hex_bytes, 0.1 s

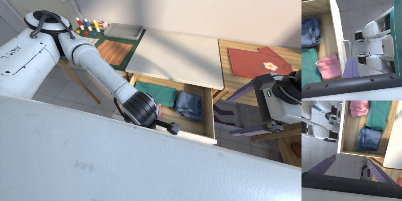R 316 363 144, -4 100 6, 25 -5 97, 128. L 12 468 92, 15 99 -4, -25 0 -97, 0. Base. Head 14 60. Camera 1275, 0 87 50, 100 0 0

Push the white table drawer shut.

80080080080080080000180F84485F800800800FFF800800800800800
